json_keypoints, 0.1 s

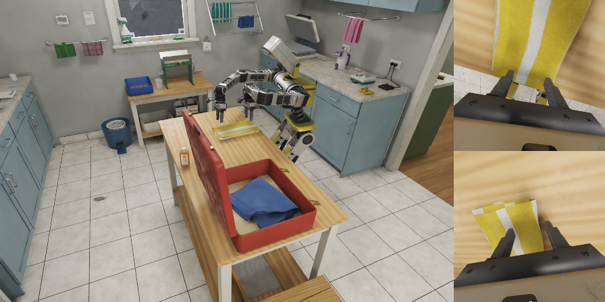R 552 57 926, 7 17 -98, 21 -97 -15, 62. L 346 67 927, 2 16 -99, 22 -96 -16, 63. Base. Camera 811 1760 1818, -15 -82 -56, -98 18 -1
{"right": {"points": [543.5, 36.4, 1044.2, 543.5, 96.9, 932.7, 561.0, 17.4, 920.0]}, "left": {"points": [343.3, 47.6, 1045.2, 354.5, 27.5, 920.4, 336.6, 107.2, 933.3]}, "base": [0.0, 0.0, 0.000]}

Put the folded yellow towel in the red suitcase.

{"right": {"points": [544.0, 25.2, 1044.6, 545.1, 85.7, 933.1, 561.0, 5.9, 920.4]}, "left": {"points": [344.1, 40.6, 1045.2, 354.9, 20.3, 920.3, 338.4, 100.3, 933.3]}, "base": [0.0, 0.0, 0.024]}
